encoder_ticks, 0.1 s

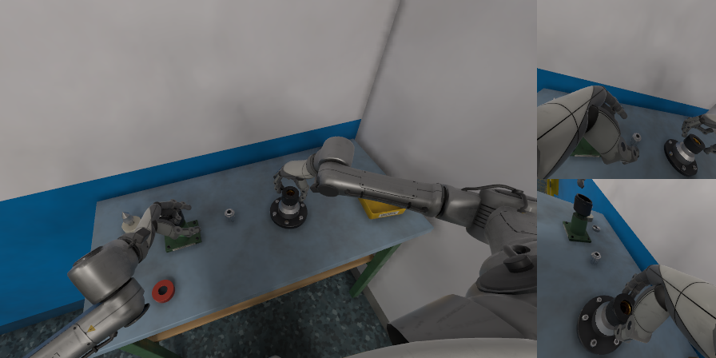R joints 23 57 -44 115 45 -53 20, 576 -264 109, -1 0 -100, 82 58 -1, 58, tips 13 14 134, 26 88 135, 7 88 136, -11 43 71. L joints 18 42 -56 125 -3 -45 113, 530 39 192, 15 -79 -59, -98 -18 -1, 37, tips 13 -14 134, 16 -88 135, 7 -47 80, -11 -43 71. Torso joints 861. Base. Head -20 48. Camera 129 -28 738, 63 -23 -75, -34 -94 0
2306,2694,1553,3360,2555,1446,2272,58,13,14,134,26,88,135,7,88,136,-11,43,71,2250,2527,1416,3469,2010,1532,3339,37,13,-14,134,16,-88,135,7,-47,80,-11,-43,71,861,0,0,2048,1823,2595

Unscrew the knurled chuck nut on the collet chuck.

2243,2576,1604,3385,2272,1250,2597,56,13,16,134,26,86,135,7,87,136,-11,43,71,2250,2526,1417,3468,2010,1532,3340,37,12,-13,134,16,-87,135,7,-47,81,-10,-43,71,861,0,0,2048,1824,2595
